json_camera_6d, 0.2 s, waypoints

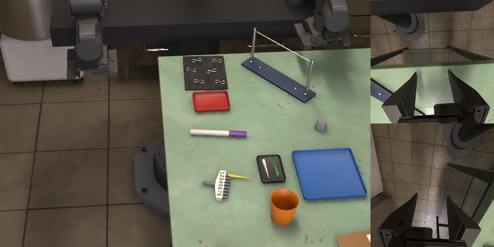R -236 -131 1592, -4 73 68, 99 -5 11, 71. L 353 -221 1694, 1 69 72, 99 -10 8, 75. Camera 1043, 1 -72 -69
{"right": {"position": [-0.236, -0.131, 1.592], "rotation": [-0.112, -0.682, 0.723, 0.993, -0.047, 0.108], "gripper": 0.071}, "left": {"position": [0.353, -0.221, 1.694], "rotation": [-0.132, -0.714, 0.688, 0.991, -0.102, 0.084], "gripper": 0.075}}

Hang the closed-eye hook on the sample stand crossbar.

{"right": {"position": [-0.226, -0.135, 1.588], "rotation": [-0.112, -0.682, 0.723, 0.993, -0.047, 0.108], "gripper": 0.039}, "left": {"position": [0.353, -0.221, 1.694], "rotation": [-0.132, -0.714, 0.688, 0.991, -0.102, 0.084], "gripper": 0.075}}
